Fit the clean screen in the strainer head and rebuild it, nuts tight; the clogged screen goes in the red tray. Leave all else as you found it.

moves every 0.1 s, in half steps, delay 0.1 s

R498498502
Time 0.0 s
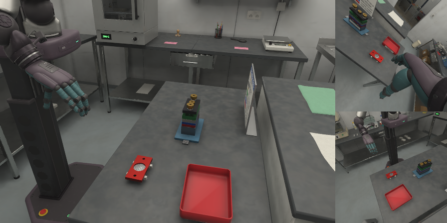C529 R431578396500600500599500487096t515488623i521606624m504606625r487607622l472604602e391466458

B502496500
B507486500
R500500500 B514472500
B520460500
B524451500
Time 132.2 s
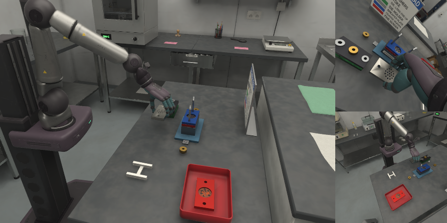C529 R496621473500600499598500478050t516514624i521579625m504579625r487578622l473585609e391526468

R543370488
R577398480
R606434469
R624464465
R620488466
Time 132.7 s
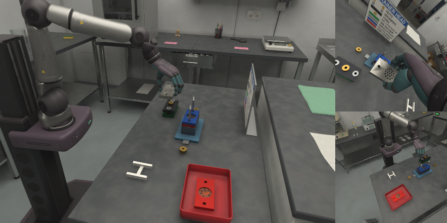C529 R508597470499600500598500479050t516514624i521579625m504579625r487578622l473584609e397527464

R602502470
R573514479500502498500e576526468
R544524486
R521526492
R509518495
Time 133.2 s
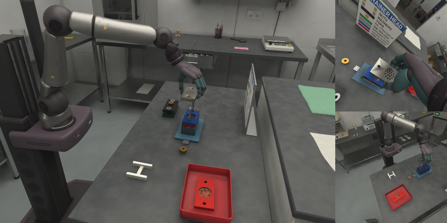C529 R526600465499600500598501478050t516514624i521579625m504579625r487578622l473584609e412532458

hold
R498498500
hold
hold
Rt500540488r501494499l500499500
hold
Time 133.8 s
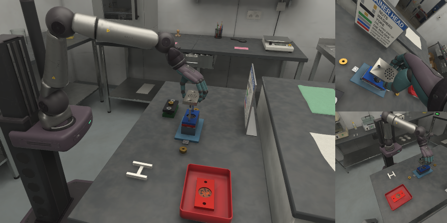C529 R527602465500600500598500478050t516514624i521579625m504579625r487578622l473584609e413532458

R498496498500498500500
R498498498502496500500
R498500498502494500500
R498504498
R498508500
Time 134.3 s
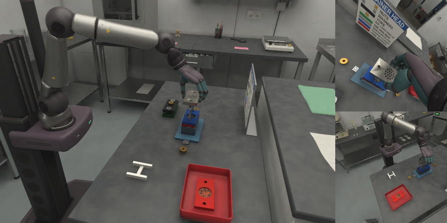C529 R527602465500600500598501480050t516514624i521579625m504579625r488578622l473583609e413532457

R498510500
R498510500
R498510500
R498510500
R498508500
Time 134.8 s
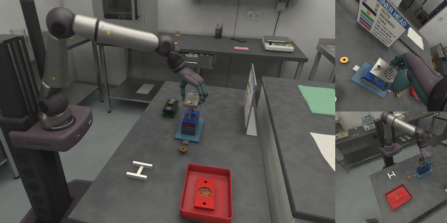C529 R527605465499600500598501481050t516514624i521579625m504579625r488578622l473583609e414533457

R498508500
R498508498
R496510498
R496510498
R498508498
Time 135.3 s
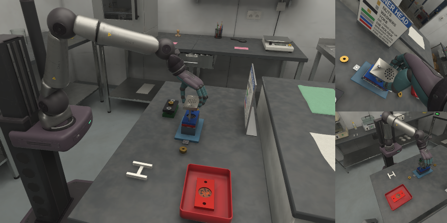C529 R527608465499600500598501481050t516514624i521579625m504579625r488578622l473583609e414533457

hold
R498498500
hold
hold
hold
R498512498
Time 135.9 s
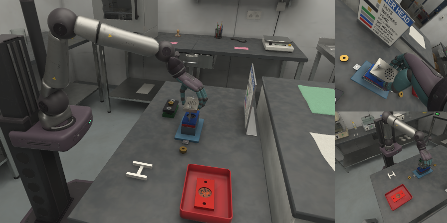C529 R527610465499600500598501481050t516514624i521579625m504579625r488578622l473583609e415533457

R498532498
R498552498
R498558500
R498550500
R498538500t500531493i500483497m500490498r500495499l500499500
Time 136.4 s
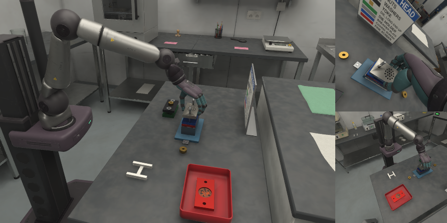C529 R527619465499600500598501481050t516514624i521579625m504579625r488578622l473583609e418534457

Rt500511499i500494500m500497500r500498500
Rt500499500i500501500m500501500r500501500l500501500
R496500500t500498500i500504500m500503500r500504500l500504500
Rt500496500i500505500m500505500r500505500
Rt500492499i500508500m500508500r500507500l500506499
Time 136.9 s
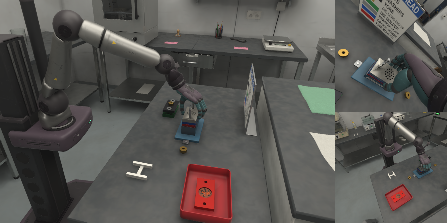C529 R527622465500600500598500481056t516511625i521582625m504581625r488581622l473585609e419535457

Rt500495500i500503500m500504500r500504500l500502500
Rt499499500m500501500
Rt499502500
hold
Rt500502500
Rt500501500
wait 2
R498478498t500498500i500502500m500502500r500503500l500502499
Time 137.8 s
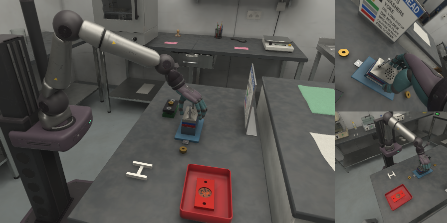C529 R527622465500600500598501481063t515508624i521586625m504586626r488586622l473588609e419535457

R498456498
R498422498
R496398502l500500501
R488386517502500498500l500499501
R478392538506500499500l500499500
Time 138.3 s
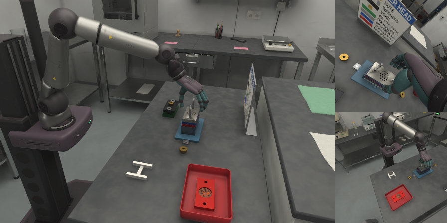C529 R527610465500600500598500481066t515506624i522588625m504587625r487588622l472590609e415533457

R461424568512502497500l500501500
R446462593519502496500
R436490610521504494500
R431504617523504494500
R432512615525504495500
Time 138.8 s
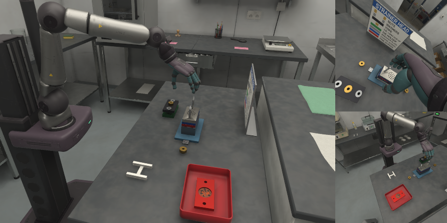C529 R518598482503599510598500479067t515506624i522588625m504587625r487588622l472590609e405529462

R434524612527504495500
R444552595521504496500
R456582576
R471604547
R484610522
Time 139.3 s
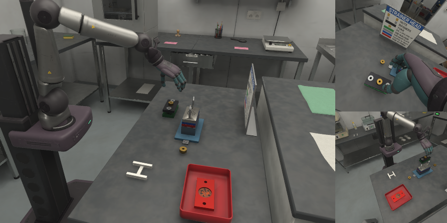C529 R507608502506597523597500476067t515506624i522588625m504587625r488588622l472590609e397527467

R491594507e545510497
R496572502
R498542500
hold
hold
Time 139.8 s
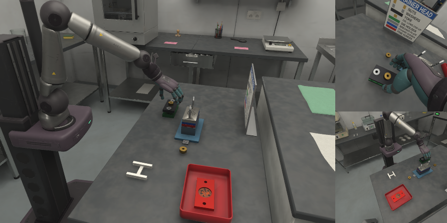C529 R506624504506597524597500477067t515506624i522588625m504587625r488588622l472590609e405529467

hold
hold
R498516498500498500500
R498536496
R498556496
R498564498
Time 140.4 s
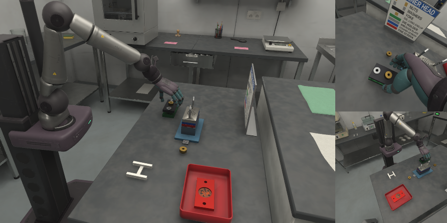C529 R506629504506597524597500477067t515506624i522588625m504587625r488588622l472590609e408530468

R498560498
R498548500
R498528500
hold
R496502498
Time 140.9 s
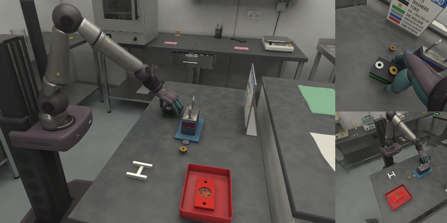C529 R506638504506597524597500478067t515506624i522588625m504587625r488588622l472590609e413531471

R496500498t500501500r500497500l500497500
Rt501511500i499495500m500497500
Rt501525498i499488500m500493499l500501500
Rt502537492i499480498m500488498l500503499
Rt500499500i500501500m500501500r500495500l500505499
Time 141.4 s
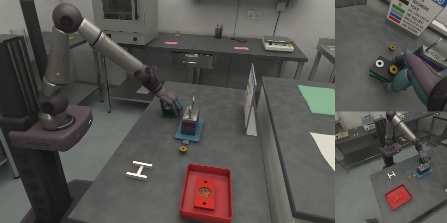C529 R506638504506597524597500478051t515516624i521582626m504583625r488586622l473588610e413531471

Rt500493500m500500501r500497500l500496500
Rt500492500l499497500
Rm500499500l499499500
Rt500499500r500501500l500501499
Rt500506500i500498500m500498500r500499500l500498500
Rt501518498i500492499m500495499l500498500
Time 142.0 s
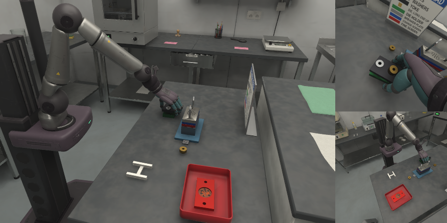C529 R506638504506597524597500477059t515509624i521583626m504583625r488583622l472586609e413531471

Rt502531494i500485498m500492498r500495500l500495500
Rt500498500i500499500m500499500r500499500l500499500
Rt500505500i500496500m500498500r500499500l500496500
Rt500513498i500492499m500496499r500498500
Rt502526495i500486499m500492499r500497500
Rt503538489i500480497m500489498r500495499
Rt503539488i499479497
Rt503540487i499477495m501487497r500495499
hold
Rl500497500
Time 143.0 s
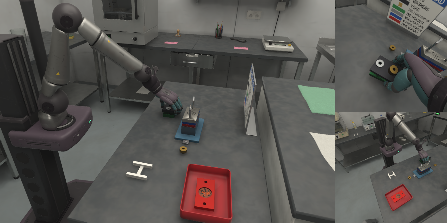C529 R506638504505597524598500478050t515516624i521581625m504581625r487581621l472580609e413531471

Ri500477496
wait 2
Rt501521496i500488499m500494499r500497500l500498500
Rt499500500i499500500m500499500r500499500l499500500
Rt500498500i500502500m500502500r500502500l500502500
R498498498500500500500t500496500i500504500m500504500r500504500
Rt500488499i500510500m500510500r500511500l500509500
R498498498i500510500m500510500r500509500l501507500
Rt500494500i500503500m500503500r500503500l501503500
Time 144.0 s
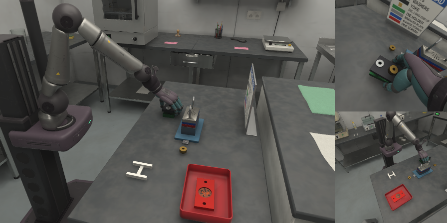C529 R506638504505597524598500478067t515507624i521589626m504589625r487589622l472588609e413531471

Ri500498500m500498500l500502499
Rr500498500
Rt500501500
Rt500501500l500501500
hold
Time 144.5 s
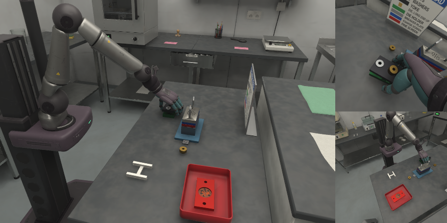C529 R506638504505597524598500478070t515504624i521589626m504589625r487590621l473591608e413531471

Rl500499501
Rl500499500
R498496500
R498484500492502501500
R500466502481504504500
